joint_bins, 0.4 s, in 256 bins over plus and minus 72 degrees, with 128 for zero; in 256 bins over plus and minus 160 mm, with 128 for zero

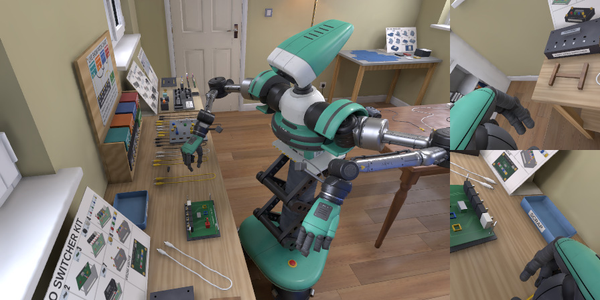R joints 72 71 -71 129 54 -57 52, 474 -167 98, -2 13 -99, 97 25 1, 13, tips 15 27 124, 15 66 126, 7 44 74, -10 40 66, -21 39 60. L joints 68 112 -54 131 72 -61 54, 421 430 202, 1 0 -100, -92 -39 -1, 22, tips 15 -28 124, 24 -65 125, 7 -65 125, -10 -40 66, -21 -39 59. Torso joints 190. Base. Camera 855 728 805, -43 -72 -54, -86 51 1

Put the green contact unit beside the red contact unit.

123 161 130 125 176 153 62 34 128 128 128 128 128 128 128 128 128 128 128 128 128 128 128 128 128 128 128 128 128 128 58 128 128 128 128 128 128 128 128 128 128 128 128 128 128 128 128 128 128 128
